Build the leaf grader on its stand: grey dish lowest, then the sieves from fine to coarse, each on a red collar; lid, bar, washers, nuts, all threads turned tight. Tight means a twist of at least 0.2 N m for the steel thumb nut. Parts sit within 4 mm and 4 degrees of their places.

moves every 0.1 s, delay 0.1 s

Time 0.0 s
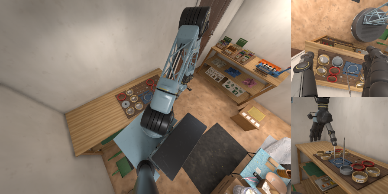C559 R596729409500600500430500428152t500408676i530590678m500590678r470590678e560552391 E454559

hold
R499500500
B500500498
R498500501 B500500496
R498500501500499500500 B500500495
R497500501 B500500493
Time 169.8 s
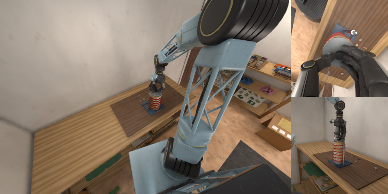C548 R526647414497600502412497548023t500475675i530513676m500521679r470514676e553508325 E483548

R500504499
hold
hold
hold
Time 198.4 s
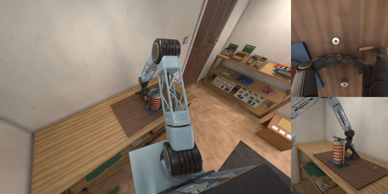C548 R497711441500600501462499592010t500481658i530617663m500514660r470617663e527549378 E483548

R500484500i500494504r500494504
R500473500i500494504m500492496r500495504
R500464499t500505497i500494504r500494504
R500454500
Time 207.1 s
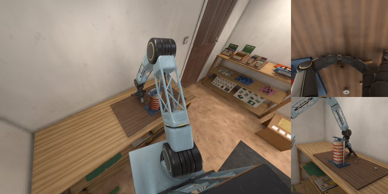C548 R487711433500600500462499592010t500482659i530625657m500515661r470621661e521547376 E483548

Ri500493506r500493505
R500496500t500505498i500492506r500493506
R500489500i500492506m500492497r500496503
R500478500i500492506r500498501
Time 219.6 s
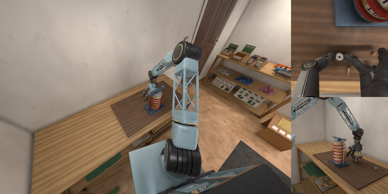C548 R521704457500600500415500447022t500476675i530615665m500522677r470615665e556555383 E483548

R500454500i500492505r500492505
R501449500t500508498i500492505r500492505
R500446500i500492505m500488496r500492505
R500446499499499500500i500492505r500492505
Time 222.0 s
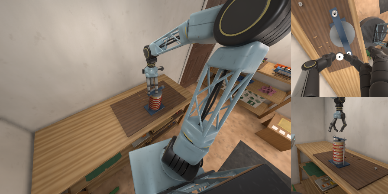C548 R511631411501600501521501402022t500477675i530594676m500522677r470594676e563509325 E483548

R494503476499491501500
R497506484499496500500
R498505493
hold
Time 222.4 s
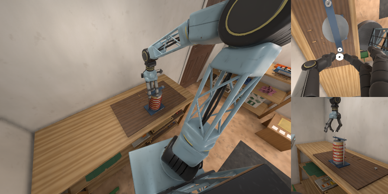C548 R509633402500600500532500405022t500477675i530594676m500522677r470594676e561505317 E483548

R500500500
hold
hold
R501502500500499500500
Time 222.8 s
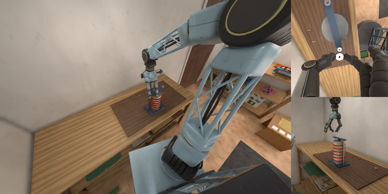C548 R509633402500600500532500405022t500477675i530594676m500522677r470594676e561506317 E483548

R501505500
R501506500
R501505500
R501505500
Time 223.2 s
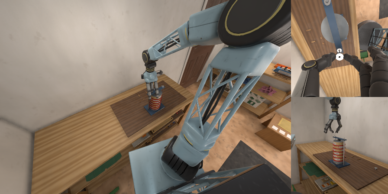C548 R510635402500600500533500405022t500477675i530594676m500522677r470594676e562506318 E483548

R501505500
R501505500
R501505500
R500505500
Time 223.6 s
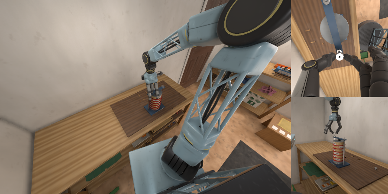C548 R510637402500600500533500406022t500477675i530594676m500522677r470594676e562507319 E483548

R500505501
R501505501
R501505500
R500505500
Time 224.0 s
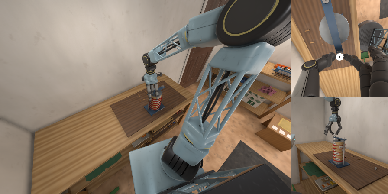C548 R510640402500600500533500405022t500477675i530594676m500522677r470594676e563507321 E483548

R499505500
R500499500
hold
R500498499
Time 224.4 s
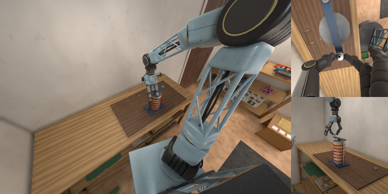C548 R510640402500600500533500405022t500477675i530594676m500522677r470594676e563508322 E483548

hold
hold
hold
R499493500
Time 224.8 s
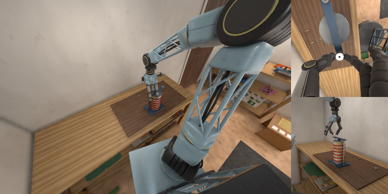C548 R510640402500600500533500405022t500477675i530594676m500522677r470594676e563507321 E483548

R499486500
R500483500e503498492
R501485500e509500495
R501491500e507501498
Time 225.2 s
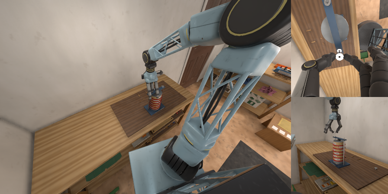C548 R510634402500600500533500405022t500477675i530594676m500522677r470594676e563506319 E483548

hold
hold
hold
hold
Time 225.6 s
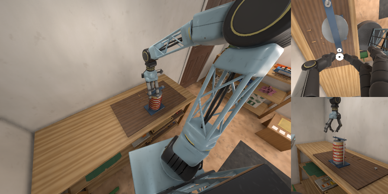C548 R510633402500600500533500405022t500477675i530594676m500522677r470594676e565507318 E483548

R500502500
R499505500501500499500
R499506500
R499505499501500499500
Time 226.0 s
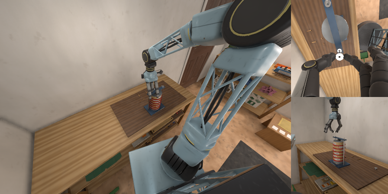C548 R510634402501600500533500406022t500477675i530594676m500522677r470594676e565507318 E483548

R500505499
R500505499501500499500
R499506500501500499500
R499506500501500499500
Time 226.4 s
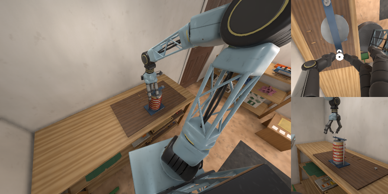C548 R510636402502600501533501405022t500477675i530594676m500522677r470594676e564507319 E483548

R500505500
R500505500
R500505500501500500500
R500506500
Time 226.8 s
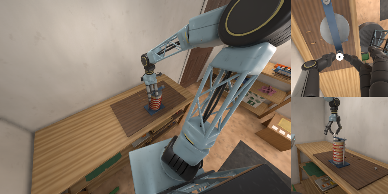C548 R510639402503600502533501405022t500477675i530594676m500522677r470594676e564507321 E483548

R500505499
R500505500
R500505500
R500505500
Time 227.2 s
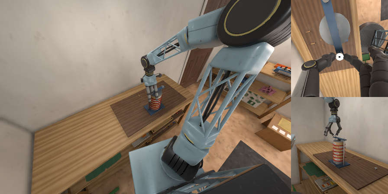C548 R510642402503600503533502405022t500477675i530594676m500522677r470594676e564508322 E483548

hold
hold
hold
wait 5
R500500500500508500500t500509497i500501500m500486496
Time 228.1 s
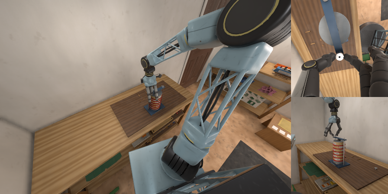C548 R510642402503600503533502405022t500477675i530594676m500522677r470594676e564508323 E483548

R501500500500517501500t500511496m500483494
R500500501500526501500
R501500501500534501500t500512496i500499500m500482494
R501500501500540502500
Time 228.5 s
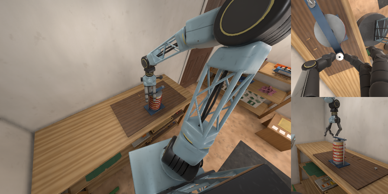C548 R510642402502600502510502400021t500477675i530595676m500521677r470594676e562507322 E483548

R501500500500545502500
R501500500500547501500
R501500500500546501500
R501500500500546501500
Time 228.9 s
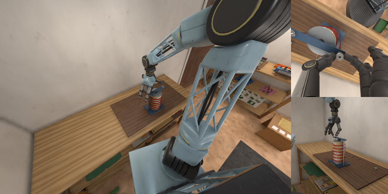C548 R510642402501600501440501420021t500478675i530594676m500522678r470594676e556506320 E483548

R501500500499545501500
R501501500499545500500
R501501500500545500500
R501500500500544500500
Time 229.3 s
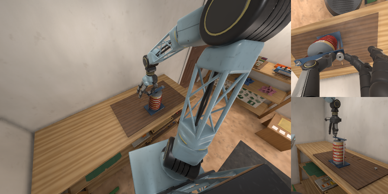C548 R510642402500600500403500476021t500478675i530594676m500522678r470594676e551505319 E483548

R501500499500543500500
R501500500500543499500
R501500500500543499500t500510496m500480492
R501501500500543500500
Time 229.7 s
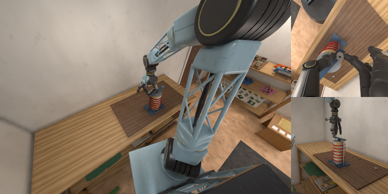C548 R510642402500600500406500533021t500478675i530594676m500522678r470594676e547504317 E483548

R501500499500542500500
R501500499500542500500
R500500499500543499500e497500499
R500500499500543499500
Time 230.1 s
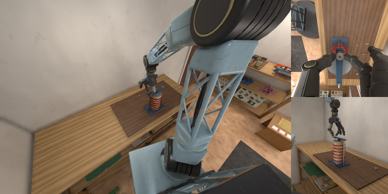C548 R510642402500600500452500588021t500478675i530594676m500522678r470594676e544504316 E483548

R501501499500542500500
R501500499500542500500
R501500499500543500500
R500500499500543500500
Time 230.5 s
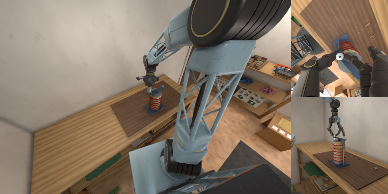C548 R510642402500600500506500600021t500478675i530594676m500522678r470594676e542504315 E483548

R500500499500543500500
R500500499500543500500
R500500499500542500500
R500500499500542500500
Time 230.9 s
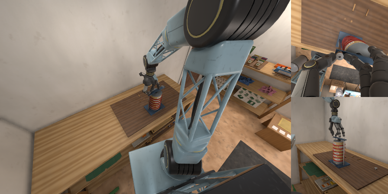C548 R510642402500600500572500570021t500478675i530594676m500521678r470594676e540503314 E483548

R500500500500543500500
R500500500500543500500
R500500499500542500500
R500500499500542500500
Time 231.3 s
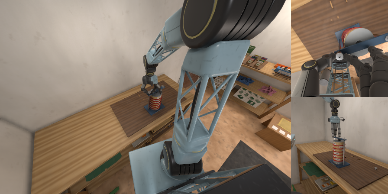C548 R510642402500600500599500513021t500477675i530594676m500521677r470594676e538503314 E483548

R500500500499543500500
R500500500499543500500
R500500500500543499500
R500500500500540499500e499500500
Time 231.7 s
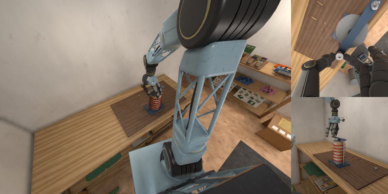C548 R510643402500600500587500450021t500477675i530594676m500521677r470594676e536503314 E483548

R500500500500527500500
R500500500500514500500
R500500500500508500500
R500500500500506500500
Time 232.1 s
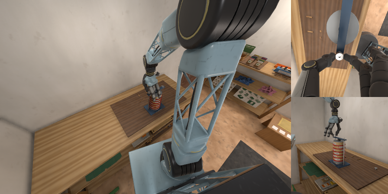C548 R510643402500600500564500423021t500477675i530594676m500521677r470594676e535503314 E483548

R500500500500506500500
R500500500500507500500
R500500500500507500500
R500500500500507500500
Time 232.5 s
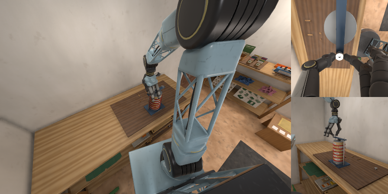C548 R510643402500600500555500417021t500477675i530594676m500521677r470594676e535503314 E483548

R500500500500507500500
R500500500500507500500
R500500500500507500500
R500500500500507500500
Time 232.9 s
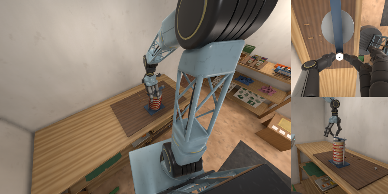C548 R510643402500600500546500411021t500477675i530594676m500521677r470594676e535503314 E483548

R500500500500507500500
R500500500500507500500e491500498
R500500500500506500500e485500497
R500500500500506500500e484500497
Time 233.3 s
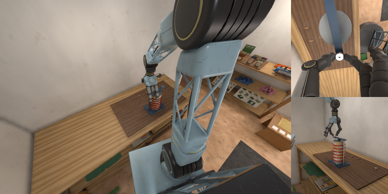C548 R510643402500600500537500407021t500477675i530594676m500521677r470594676e533503313 E483548

R500500500500506500500e485501497
R500500500500505499500e485501497
R500500500500505499500e486501497
R500500500500505500500e486501497
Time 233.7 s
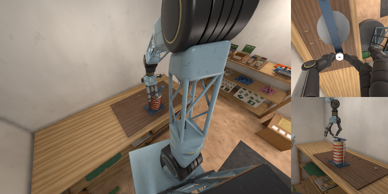C548 R510643402500600500529500404021t500477675i530594676m500521677r470594676e527504312 E483548

R500500500500505500500e485502497
R500500500500505500500e485502497
R500500500500505500500e485502497
R500500500500505500500e485502497
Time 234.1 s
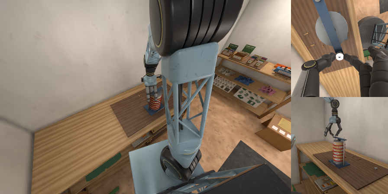C548 R510643402500600500522500402021t500477675i530594676m500521677r470594676e520504310 E483548

R500500500500505500500e485503497
R500500500500505499500e485503497
R500500500500505499500e486502497
hold
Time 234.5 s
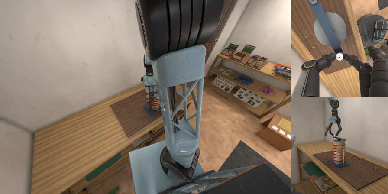C548 R510643402500600500515500401021t500477675i530594676m500521677r470594676e514505309 E483548

hold
hold
R500499500500492500500t500506498m500491497
R500499500500483501500t500499500m500499500
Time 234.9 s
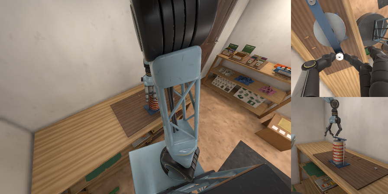C548 R510643402500600500513500401021t500477675i530594676m500521677r470594676e512506309 E483548

R500499500500474501500m500501500
R500499500500467500500t500499500
R500499500500461500500m500500499
R500499499500458500500t500499500m500500499
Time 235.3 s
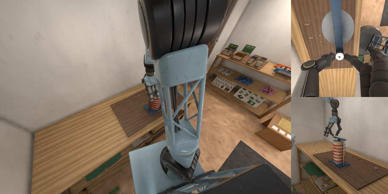C548 R510642402500600500554500416025t500475675i530594676m500523678r470594676e515505309 E483548

R501500499500457500500t500497500m500502500
R501500500500457500500m500502500
R500500500500458500500
R500500499500458500500i500509496r500509496
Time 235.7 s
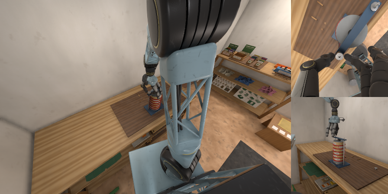C548 R510642402500600500594500466029t500473675i530594676m500525678r470594676e519504310 E483548

R501500499500457500500t500499500i500519490m500501500r500519490
R501500500500457501500i500520489r500520489
R500500500499457501500i500517489r500516489
R500500499500457500500i500513490r500512491
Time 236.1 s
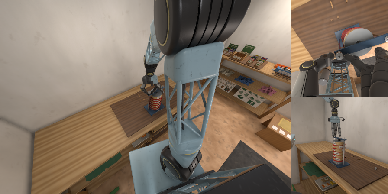C548 R510642402500600500596500530031t500472676i530613667m500526678r470613667e522504310 E483548

R500500500500457500500i500509492r500509492
R501500500500458500500i500506494r500507494
R501500500500458500500
R501500500500457500500i500502498r500505496
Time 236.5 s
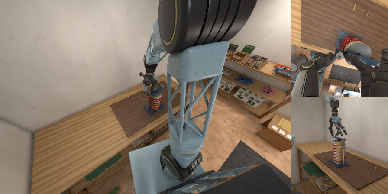C548 R510643402500600500558500581031t500472676i530623658m500526678r470621660e525504311 E483548

R500500500500457500500
R500501500500458500500
R500501500500459500500r500501499
R501500500499459500500
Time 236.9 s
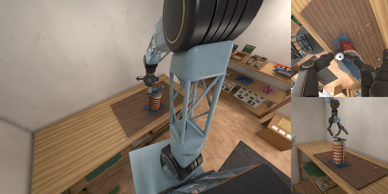C548 R510643401500600500505500600031t500472676i530624657m500526678r470625657e527503311 E483548

R501500501499459500500
R500500501500459501500
R500500500500459501500
R500500500500459500500
